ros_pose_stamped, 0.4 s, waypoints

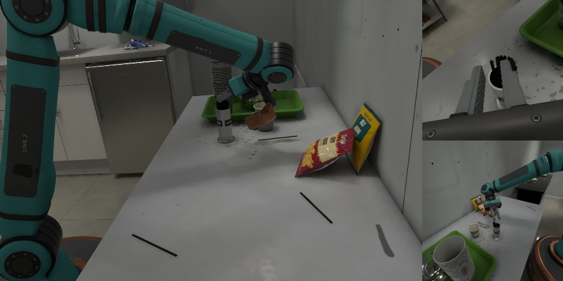R 418 501 149, -83 27 -49, 31 95 0, 20. Camera 857 -414 431, -44 81 -38, 89 44 -11
pose: {position: {x: 0.4181, y: 0.5011, z: 0.1493}, orientation: {x: -0.135, y: -0.852, z: -0.080, w: 0.500}}
gripper: {position: 0.0204}

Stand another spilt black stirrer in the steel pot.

pose: {position: {x: 0.4201, y: 0.4743, z: 0.1593}, orientation: {x: -0.134, y: -0.876, z: -0.073, w: 0.457}}
gripper: {position: 0.0284}
